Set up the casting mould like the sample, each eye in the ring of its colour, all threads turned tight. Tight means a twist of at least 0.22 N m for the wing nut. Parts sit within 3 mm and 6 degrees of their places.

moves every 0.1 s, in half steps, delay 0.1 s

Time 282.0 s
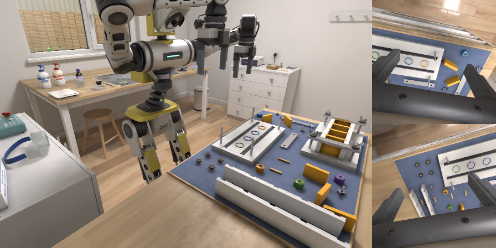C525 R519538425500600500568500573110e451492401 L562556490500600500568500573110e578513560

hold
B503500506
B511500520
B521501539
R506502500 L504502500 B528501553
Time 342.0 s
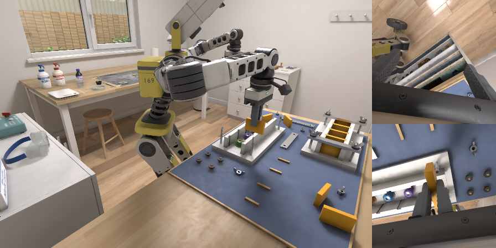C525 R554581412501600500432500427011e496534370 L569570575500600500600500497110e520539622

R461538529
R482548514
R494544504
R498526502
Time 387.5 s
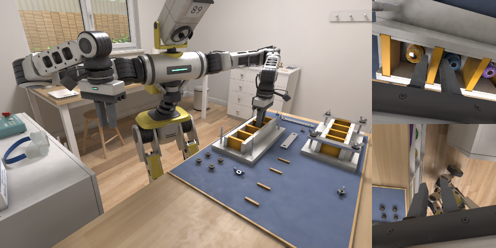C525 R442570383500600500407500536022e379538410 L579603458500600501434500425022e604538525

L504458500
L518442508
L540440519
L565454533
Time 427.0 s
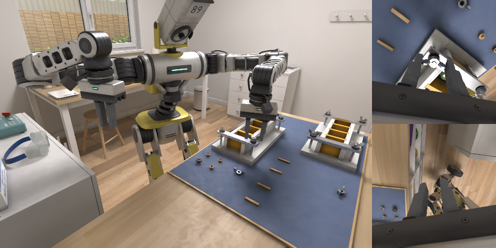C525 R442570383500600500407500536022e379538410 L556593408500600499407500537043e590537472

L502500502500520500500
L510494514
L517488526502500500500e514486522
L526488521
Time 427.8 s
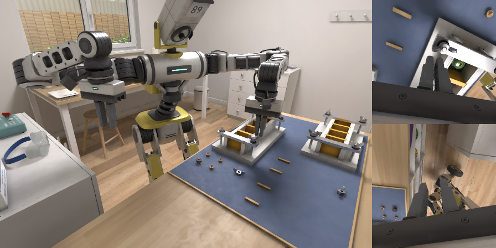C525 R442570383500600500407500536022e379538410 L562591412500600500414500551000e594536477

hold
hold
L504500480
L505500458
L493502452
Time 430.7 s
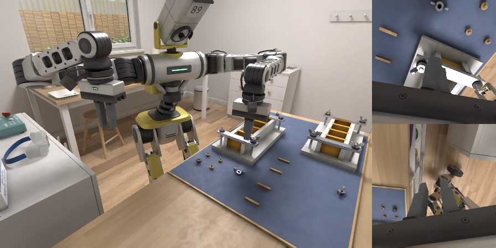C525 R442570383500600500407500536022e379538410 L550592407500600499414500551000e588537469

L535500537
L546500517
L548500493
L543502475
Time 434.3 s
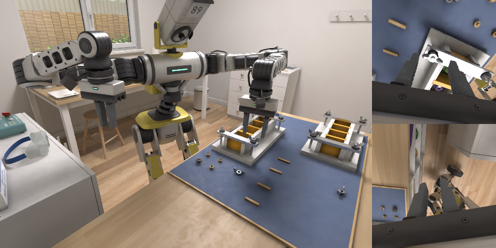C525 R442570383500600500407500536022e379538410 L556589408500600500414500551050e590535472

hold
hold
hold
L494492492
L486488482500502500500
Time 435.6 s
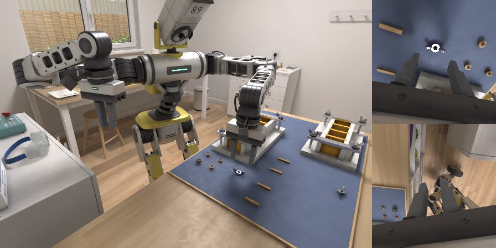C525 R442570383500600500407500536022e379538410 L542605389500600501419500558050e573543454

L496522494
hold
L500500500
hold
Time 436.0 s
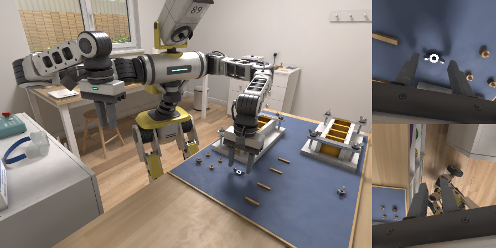C525 R442570383500600500407500536022e379538410 L541609387500600500419500559050e570547453

L502502500
L500508500
L500516502
L500522502
L500520500
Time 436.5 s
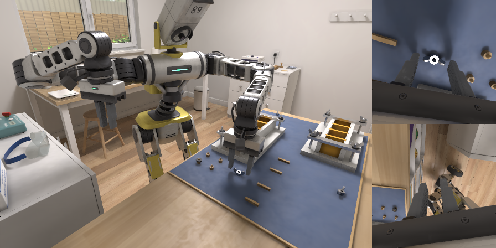C525 R442570383500600500407500536022e379538410 L541611387500600500419500558050e570547453

L500512500
hold
hold
L500500500500500500460
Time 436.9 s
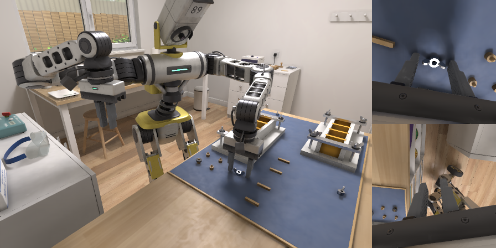C525 R442570383500600500407500536022e379538410 L541614387500600500419500558050e570549453

L500500500500500500460
L500500500500500500461
hold
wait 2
L500482502500498500500
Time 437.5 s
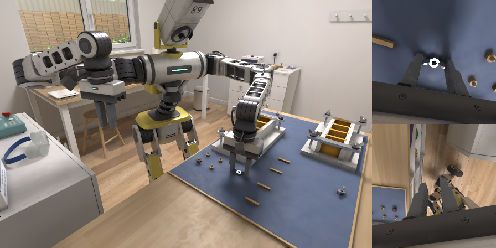C525 R442570383500600500407500536022e379538410 L541614387500600500419500558038e570549453

L498464510500492500500
L493452530500474500500
L491448552500456500500
L487440572500438500500
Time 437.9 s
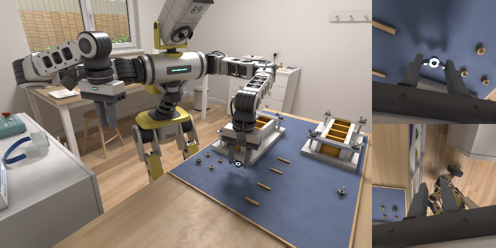C525 R442570383500600500407500536022e379538410 L540606392500600500412500547038e573545454

L484432586502426500500
L482434592502422500500e541454543
L482442594502420502500e537454545
L482452592502420502500
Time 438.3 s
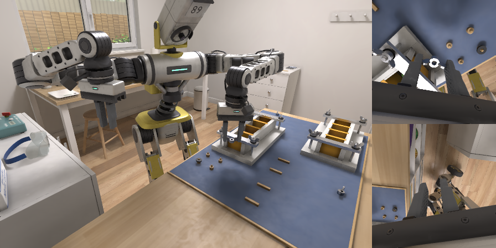C525 R442570383500600500407500536022e379538410 L536593409500600499400500497038e583537463

L482464588502424500500
L485478574502436500500
L489492556502450500500
L493508534502470500500
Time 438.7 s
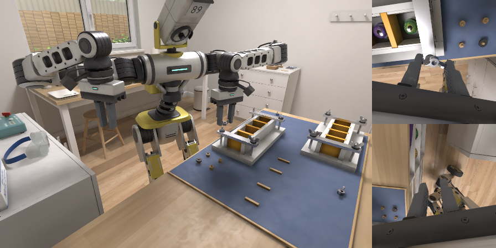C525 R442570383500600500407500536022e379538410 L533586427500600499416500445038e589529473

L496520516500486500500
L498516506
L500506500
hold
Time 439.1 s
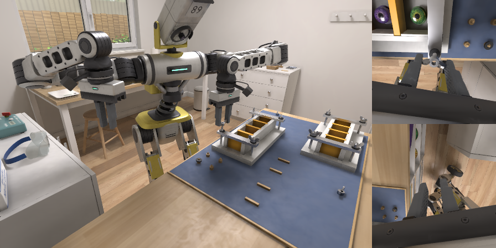C525 R442570383500600500407500536022e379538410 L532589430500600499420500440038e590530473

hold
L500504500
L500506498
L500510498
L500514500
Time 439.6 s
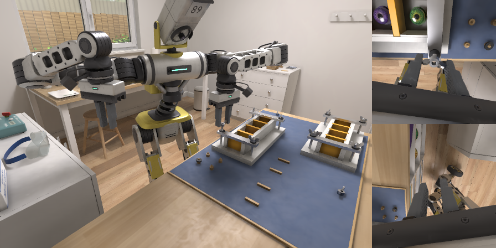C525 R442570383500600500407500536022e379538410 L532589429500600499420500440038e590530473

L500518500
L500522500
L500512500
hold
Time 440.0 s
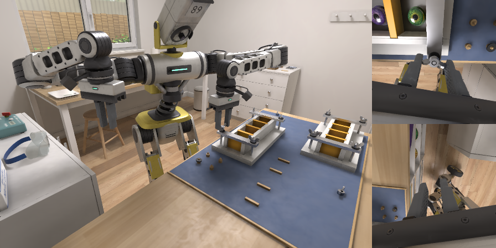C525 R442570383500600500407500536022e379538410 L532593429500600500420500440038e590532473

hold
L502502500500530500500
L502502500500562500500
L502502500500584500500
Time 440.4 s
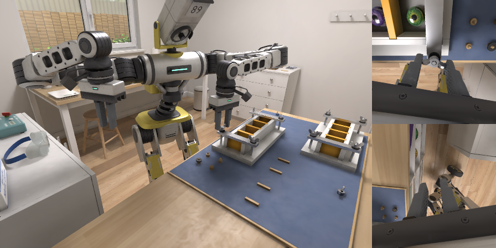C525 R442570383500600500407500536022e379538410 L532593429500600499415500447038e590533473

L502502500500596500500e500504500
L502502500500602500500
L502504498500604500500
L502504498500604500500
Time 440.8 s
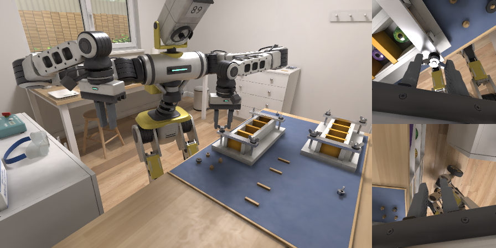C525 R442570383500600500407500536022e379538410 L532593429500600500402500519038e590535473

L502504498500602500500
L500504498500596500500
L500504498500584500510
L500504498500552500509
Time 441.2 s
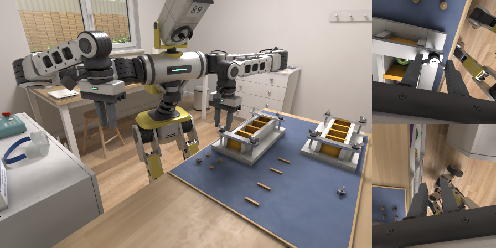C525 R442570383500600500407500536022e379538410 L532593429500600500432500573038e590536472

L504500502500520500500
L516492510
L528488515e517486528
L532490505e514488524
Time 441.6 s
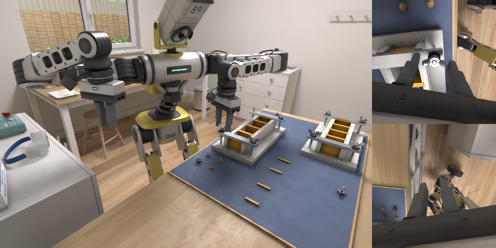C525 R442570383500600500407500536022e379538410 L534593430500600500451500587047e591537474

L528494495500500500460e510498516
L516498492500500500460
L506500496500500500483
hold
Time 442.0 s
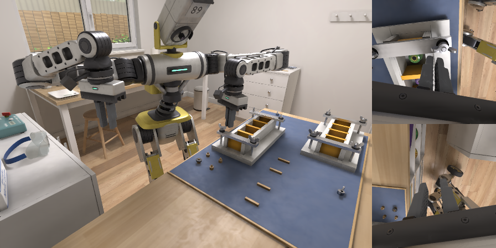C525 R442570383500600500407500536022e379538410 L539592430500600500451500587004e594536478

hold
hold
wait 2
L492500480500496500500
L485500462500492500500
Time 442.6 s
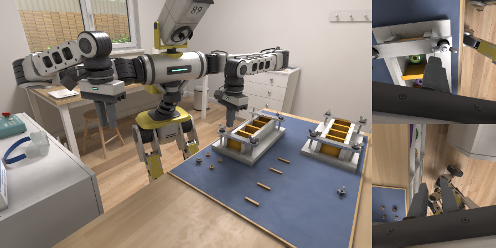C525 R442570383500600500407500536022e379538410 L539592430500600500450500587000e594536478

L471500461500490500500
L461500473500490500500
L454500491498490500500
L454500511498490500500
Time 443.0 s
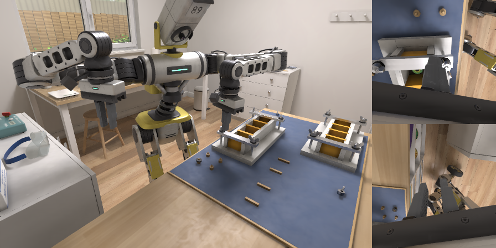C525 R442570383500600500407500536022e379538410 L533592423500600500444500583000e588536470

L461500531500492500500
L473500541500492500500
L495500548500490500500
L517500546500490500500
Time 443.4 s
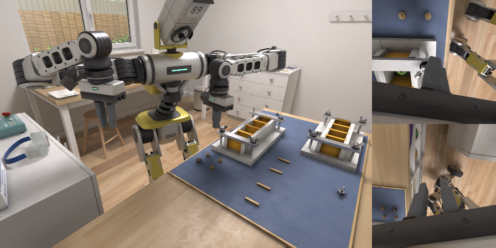C525 R442570383500600500407500536022e379538410 L525592429500600500439500579000e586535467

L535500537502490500500
L544500525502490500500
L548502503500490500500
L544502481500490500500
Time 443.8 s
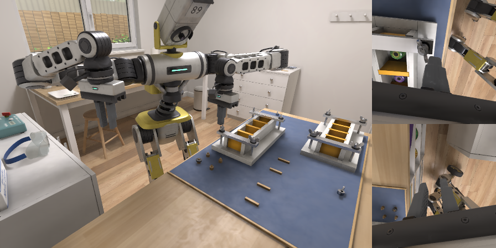C525 R442570383500600500407500536022e379538410 L534592436500600499433500574000e593536477

L535502463502490500500
L523500454500490500500
L499500454500492500500e481490474
L477500458500490498500e473490461
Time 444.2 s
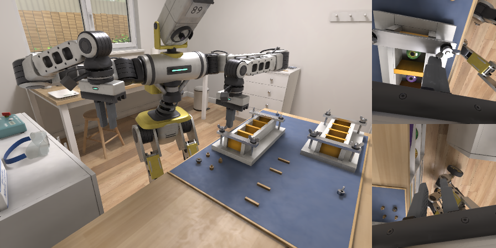C525 R442570383500600500407500536022e379538410 L539592427499600500428499569000e592536475

L461500467498490498500
L454500481498490500500
L454500503500490500500
L458500523500490500500
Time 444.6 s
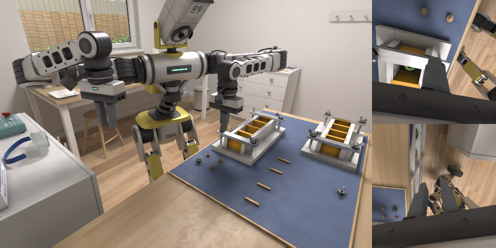C525 R442570383500600500407500536022e379538410 L530592423501600500423500563000e587535468

L469500537500492502500
L485500548500492502500
L507500548500490500500
L523500542500490500500
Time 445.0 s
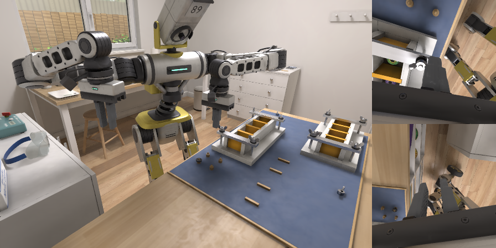C525 R442570383500600500407500536022e379538410 L526592431500600500419500559000e587534468

L539500529500490500500
L548500511500490500500
L548502489502490500500
L543502473502490500500
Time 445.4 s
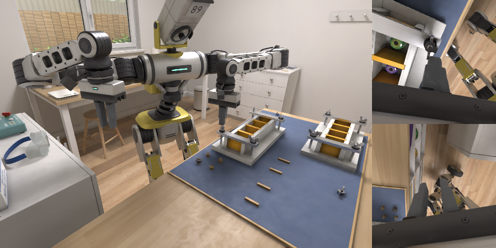C525 R442570383500600500407500536022e379538410 L535592435500600500415500552000e594535477

L527502459500490500500
L507500452500490500500
L485500452500492498500
L471500457498492498500
